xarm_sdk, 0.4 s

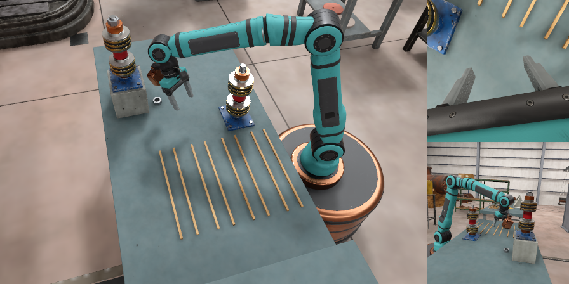R 677 -198 145, -25 31 -92, 79 62 0, 80. Camera 890 746 1111, -22 -58 -79, -95 30 4
arm.set_servo_cartesian([677.1, -197.9, 145.0, -179.8, -23.3, 128.0])
arm.set_gripper_position(619)

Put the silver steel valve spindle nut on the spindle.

arm.set_servo_cartesian([699.3, -224.1, 125.1, -179.9, -24.5, 106.8])
